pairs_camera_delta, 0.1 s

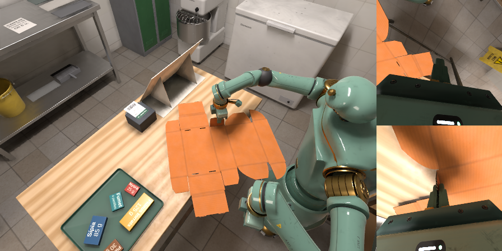R 159 -27 1064, 7 59 81, 15 79 -59, 2. L 199 302 692, -1 58 82, -29 78 -56, 0. Base. Camera 911, 0 -59 -81

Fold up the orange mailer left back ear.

R: position x=-23 y=+6 z=-5 rotation rx=+0.0 ry=-5.6 rz=-7.0 grip=-2 | L: position x=+0 y=+0 z=+0 | base forward=+0 left=+0 turn_left=+0.0
